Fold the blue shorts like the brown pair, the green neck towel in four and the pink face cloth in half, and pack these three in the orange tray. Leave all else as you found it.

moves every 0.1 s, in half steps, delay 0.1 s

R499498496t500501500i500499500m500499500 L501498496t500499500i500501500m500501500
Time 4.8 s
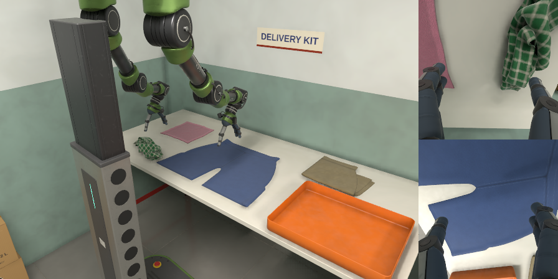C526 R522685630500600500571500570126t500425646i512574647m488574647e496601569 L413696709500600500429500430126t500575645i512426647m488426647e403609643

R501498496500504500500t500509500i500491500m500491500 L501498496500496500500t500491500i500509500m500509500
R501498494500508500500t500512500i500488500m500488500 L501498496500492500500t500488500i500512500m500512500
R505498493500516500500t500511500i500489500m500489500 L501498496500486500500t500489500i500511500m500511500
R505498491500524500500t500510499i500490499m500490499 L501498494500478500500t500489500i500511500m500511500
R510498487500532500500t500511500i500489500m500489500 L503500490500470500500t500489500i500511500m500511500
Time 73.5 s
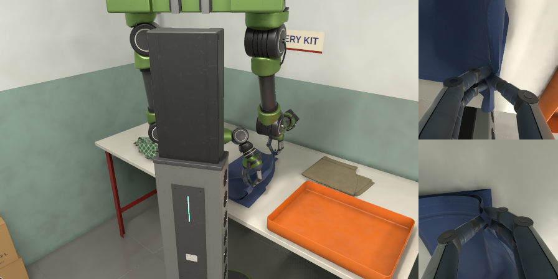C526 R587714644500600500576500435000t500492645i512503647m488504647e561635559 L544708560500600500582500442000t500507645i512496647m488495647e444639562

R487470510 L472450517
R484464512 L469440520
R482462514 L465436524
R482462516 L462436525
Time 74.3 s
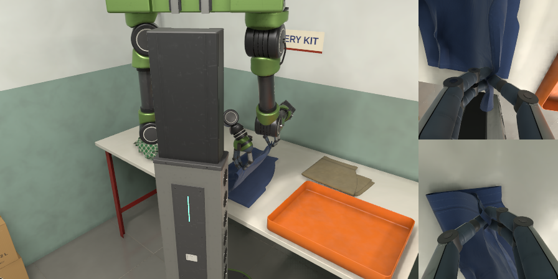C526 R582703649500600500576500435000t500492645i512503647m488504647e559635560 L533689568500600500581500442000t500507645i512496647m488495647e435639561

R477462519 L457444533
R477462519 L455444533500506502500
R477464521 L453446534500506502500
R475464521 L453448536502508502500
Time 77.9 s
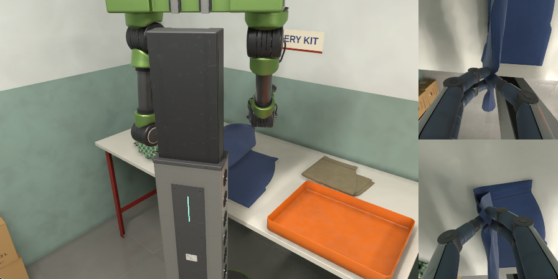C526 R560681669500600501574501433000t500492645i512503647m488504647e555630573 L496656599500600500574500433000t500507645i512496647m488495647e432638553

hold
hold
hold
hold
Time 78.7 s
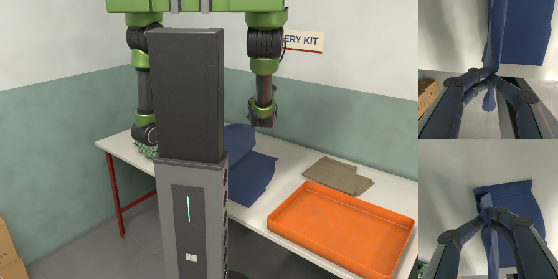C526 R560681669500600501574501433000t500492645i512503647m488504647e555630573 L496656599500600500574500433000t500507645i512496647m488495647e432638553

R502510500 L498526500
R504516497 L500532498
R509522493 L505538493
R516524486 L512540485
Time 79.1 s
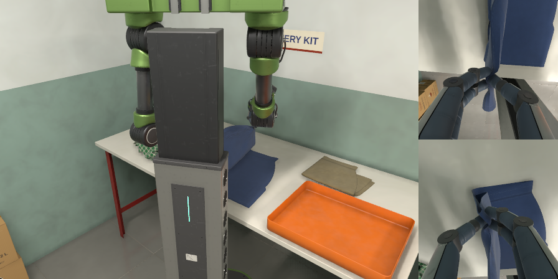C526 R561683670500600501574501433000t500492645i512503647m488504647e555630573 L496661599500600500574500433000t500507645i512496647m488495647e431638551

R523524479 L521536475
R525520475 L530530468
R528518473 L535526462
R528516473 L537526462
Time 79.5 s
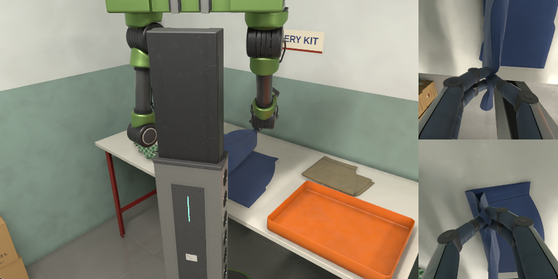C526 R565687667500600501574501433000t500492645i512503647m488504647e556631571 L500667596499600500574501433000t500507645i512496647m488495647e428638550

R526518473 L537524460
R523518475 L537522462
R523518477 L537522460
R521518477 L537522462500500498500
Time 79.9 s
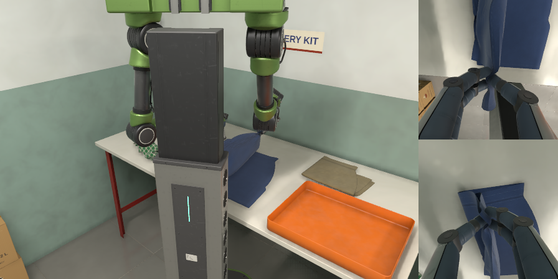C526 R569691662500600501574501433000t500492645i512503647m488504647e557632568 L506671589499600500574501433000t500507645i512496647m488495647e426638552

R521520477 L537524462
R519520478 L537526464
R519520480 L537526462
R518520482 L535528464
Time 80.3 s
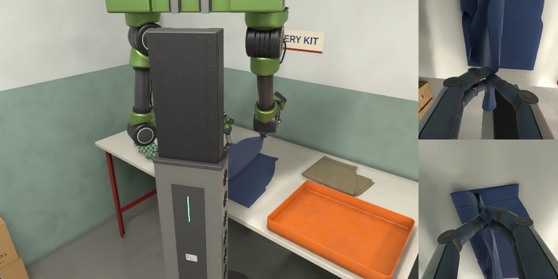C526 R573694659500600501574501433000t500492645i512503647m488504647e557633565 L513675583499600500574501433000t500507645i512496647m488495647e426638554

R518520482 L535528464
R518522482 L535530466
R516522484 L535530466
R514522484 L535532466
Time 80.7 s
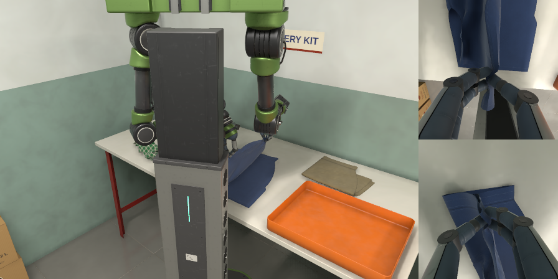C526 R576698656500600501574501433000t500492645i512503647m488504647e558634564 L519680578500600500574501433000t500507645i512496647m488495647e427638557

R514522486 L533534466
R514522486 L532536468
R514522486 L530536470
R512522485 L530538470
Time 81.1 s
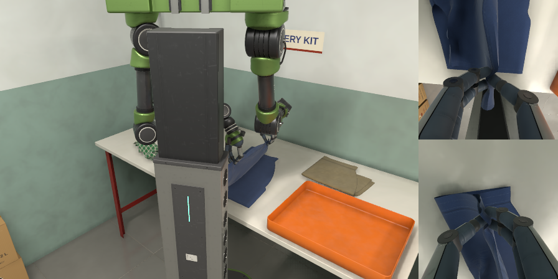C526 R579702654500600501574501433000t500492645i512503647m488504647e559634563 L525687572500600500574501433000t500507645i512496647m488495647e429639559

R512522487 L530538472
R512524487 L530540472
R511524489 L528540473
R509522489 L528542473
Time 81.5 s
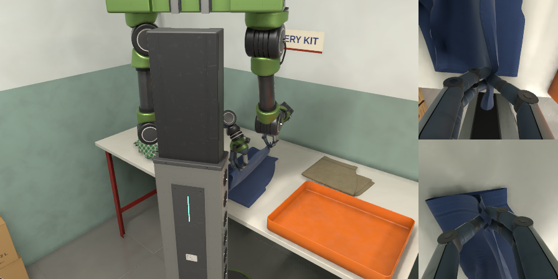C526 R581706652500600501574501433000t500492645i512503647m488504647e559634562 L530693568500600500574501433000t500507645i512496647m488495647e433639560

R509522491 L525544475
R509520491 L525544475
R509520491 L523546477500498498500
R507520491 L525546477500494498500
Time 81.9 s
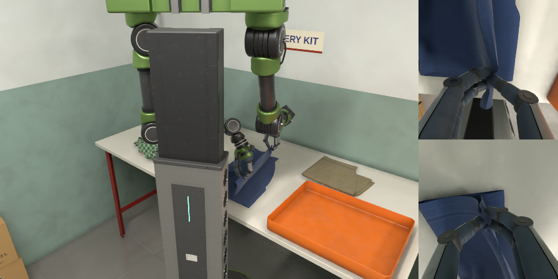C526 R583711650500600501574501433000t500492645i512503647m488504647e560634562 L535701564500600500574501433000t500507645i512496647m488495647e437639561

R507520491 L523548479
R505518493 L521546480500494500500
R505516493 L518542482500494498500
R503514494 L514538484500494498500
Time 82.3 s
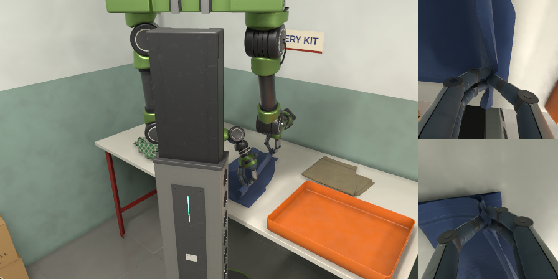C526 R584714649500600501574501433000t500492645i512503647m488504647e561634562 L539709561500600500576500435000t500507645i512496647m488495647e441639562

R502510496 L512530487
R500506498 L507522491500496500500
R500502498 L505512495
hold
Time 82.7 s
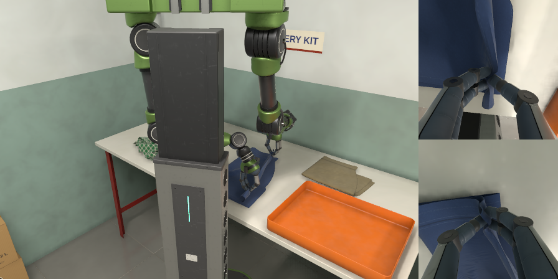C526 R585716648500600501574501433000t500492645i512503647m488504647e561633563 L542714559500600501578500438000t500507645i512496647m488495647e444639562

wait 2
R498500498 L498502498
R500502498 L498504498
R501504496 L501508496
R502504496 L503508494
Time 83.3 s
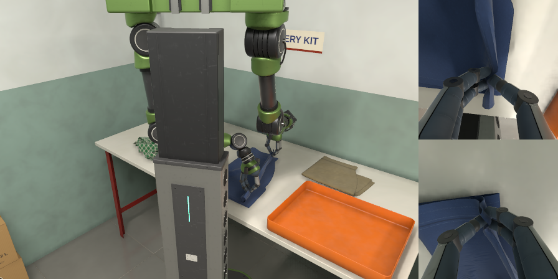C526 R585716648500600501574501433000t500492645i512503647m488504647e561633563 L542715559500600500578500438000t500507645i512496647m488495647e444639562

R502506496 L507512493
R505508495 L507512493
R505510495 L507514495
R503508494 L505512495
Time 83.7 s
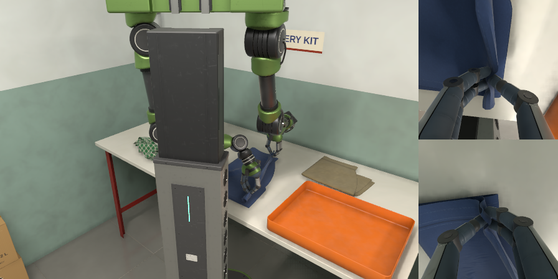C526 R586718648500600501574501433000t500492645i512503647m488504647e562633563 L543717558500600500578500438000t500507645i512496647m488495647e446639562

R502506496 L505510495
hold
L501504496
R498500500
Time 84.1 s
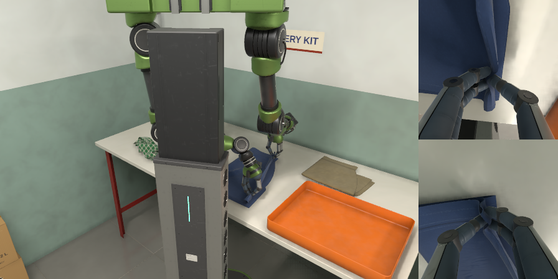C526 R587719647500600501574501433000t500492645i512503647m488504647e562633563 L544719558500600501578500438000t500507645i512496647m488495647e447639562

L498500498
hold
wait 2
R501498496t500524486i500481490m500480489 L501500496t500476486i500520489m500519490
R505498493t500508494i500497496m500496496 L505500493t500493494i500504496m500503496
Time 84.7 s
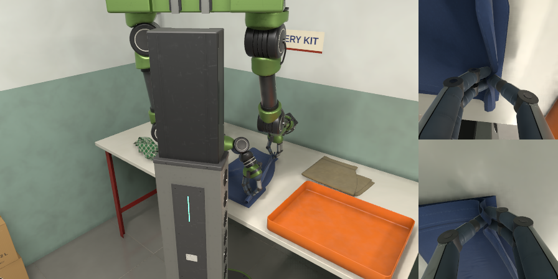C526 R587720647500600501574501433000t500492645i512503647m488504647e562633563 L544719557500600500578500438000t500507645i512496647m488495647e448639563

R507500489t500486499i500518499m500517499 L509500489t500515499i500482499m500483499
R509500489t500476501i500525500m500525500 L509500489t500525501i500474500m500476500
R507500489t500474501i500526500m500526500 L509500489t500527502i500472500m500473501
R507500489t500485501i500516501m500516500 L509500491t500515501i500484500m500484501
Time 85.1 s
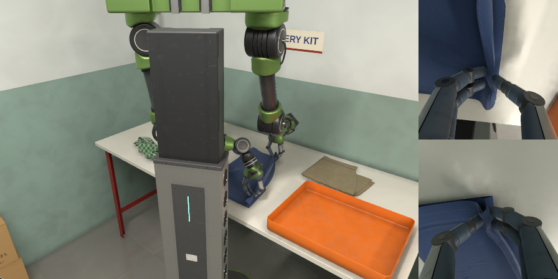C526 R588720646500600501574501433017t500482645i512516646m488516646e562633563 L546720556500600500578500438017t500518645i512484646m488484646e449639562

R507500489t500495500m500506500 L509500491t500505500i500494500m500494500
R507500489 L509500491
R507500491t500501500 L509500491t500499500
R507500491 L509500489i500501500
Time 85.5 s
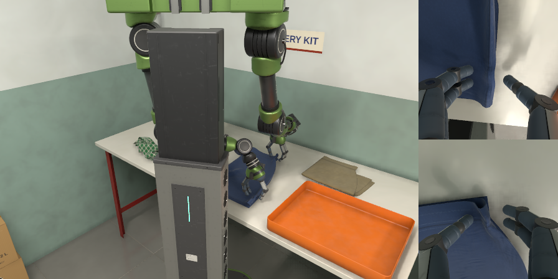C526 R590720644500600501574501433047t500467645i512531647m488531647e563633562 L547720555500600500578500438047t500533646i512468647m488469647e451639562

R507500491 L509500489
R507500489 L507502489
R507500489 L507502491
R507500489 L507500491
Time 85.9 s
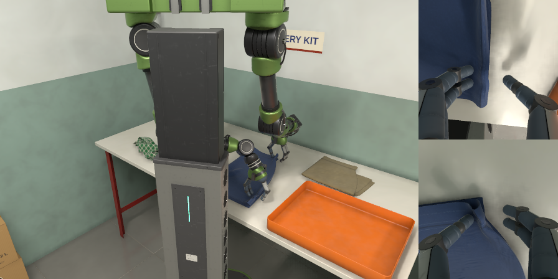C526 R591720643500600501574501433046t500468645i512531647m488531647e563634561 L549720553500600500578500438046t500532646i512469647m488469647e453638562

R507498489 L509500491
R507498491 L509500491
R505498493 L507500493
hold
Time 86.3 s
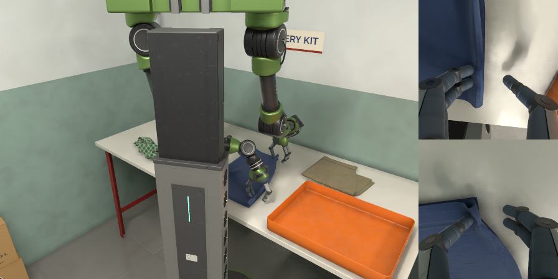C526 R593720641500600501574501433046t500468645i512531647m488531647e563634561 L551720552500600501578500438046t500532646i512469647m488469647e455638562

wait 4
R498498500 L496498499
R496498499
hold
L496500499
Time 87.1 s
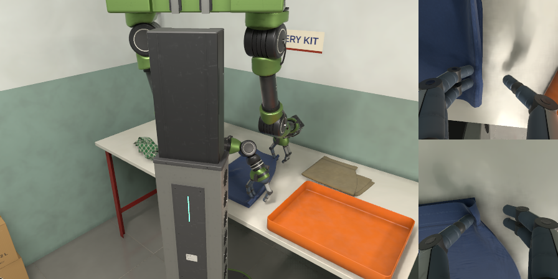C526 R593720641500600501574501433046t500468645i512531647m488531647e563634560 L552720552500600500578500438046t500532646i512469647m488469647e455638562

hold
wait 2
R501488496t500492500i500508500m500508500 L501488496t500508500i500492500m500492500
R503474494t500487500i500513500m500513500 L505476495t500513500i500487500m500487500
R505458491 L504460501
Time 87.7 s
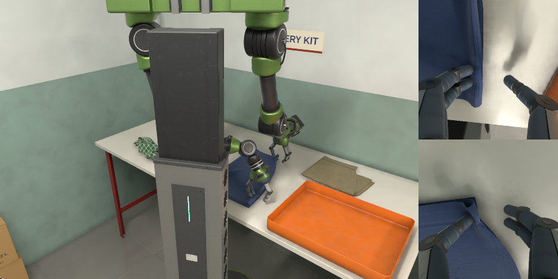C526 R593720641500600501574501433053t500464646i512535647m488534647e563634560 L552720552500600500578500438053t500536646i512466647m488466647e455638562

R504448488 L498450512
R498446482500498500500 L482448534500504498500
R491452479498494500500 L469450552500506498500
R485464476498488500500 L457462569500512500500
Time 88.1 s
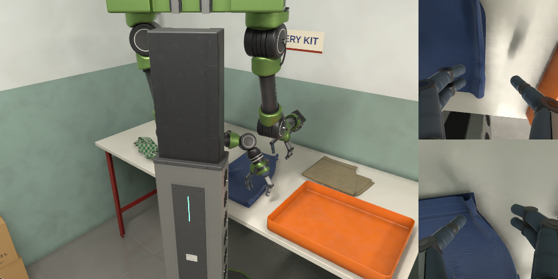C526 R594712639500600501575501433071t500455645i512544647m488543647e562635557 L551712554501600500578500437071t500545646i512457647m488456647e453638562

R481474473498480500500 L452472576500518500500
R481482473500476500500 L449482582500522502500
R481488473500474500500 L451484582500524500500
R480492471500474500500 L451488582500524500500
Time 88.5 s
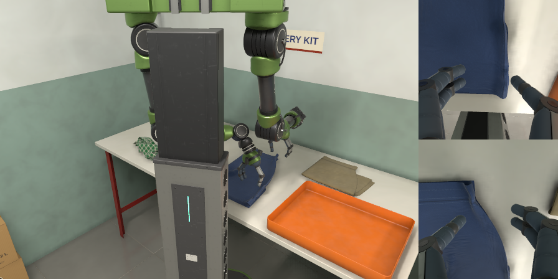C526 R591707635500600500581500442071t500455645i512544647m488544647e559636553 L543707568501600500571499429071t500545646i512456647m488456647e447639563

R478492471500474500500 L453490583500524500500
R476492469498474500500 L455494585502524502500
R474494464498472500500 L457496587502526502500
R475494462500470500500 L461498588502530500500
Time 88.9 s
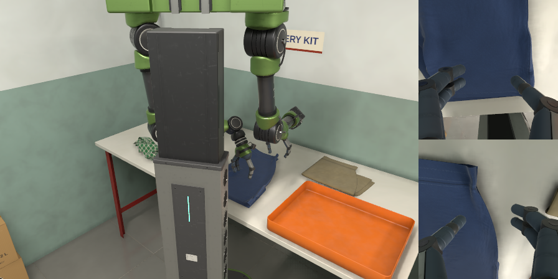C526 R588706630500600500589500455072t500455645i512544647m488544647e557637550 L535706582501600500560499420071t500545646i512456647m488456647e444639564

R473496458500468500500 L464498590500532500500
R470496454500468500500 L468498591500534500500
R468496450500468500500 L470498591502534502500
R467496445500468500500 L474500591502536502500
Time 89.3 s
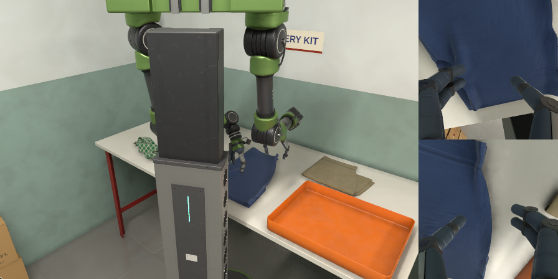C526 R583706623500600500596500472072t500455645i512544647m488544647e555638546 L529705598501600499544499410072t500545646i512456647m488456647e448639567

R467496445500468500500 L476500592502534500500
R468498448498472500500 L481498584502532500500
R472498452498476500500 L484498575502528500500
R477498461498480500500 L491498557502522502500
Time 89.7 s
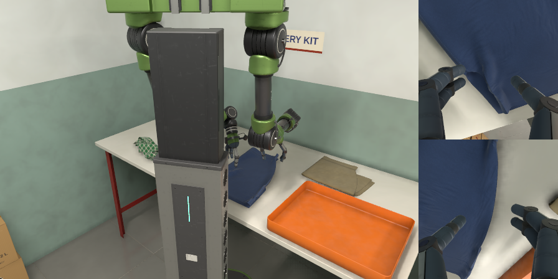C526 R578705614500600500599500490072t500455645i512544647m488544647e550639540 L526706613501600500525500403072t500545646i512456647m488456647e454637574

R482498469500484502500 L492498543500516502500
R488498482 L495498524
hold
hold
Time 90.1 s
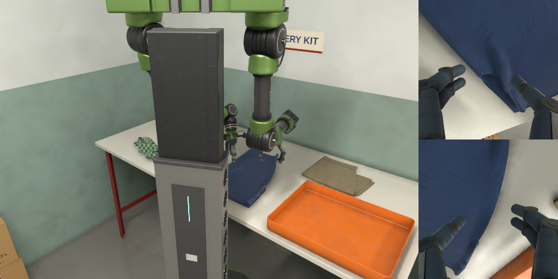C526 R576705609500600500600500499072t500455645i512544647m488544647e548639536 L524705620500600499516499401072t500545646i512456647m488456647e459636579

hold
hold
hold
L500500500
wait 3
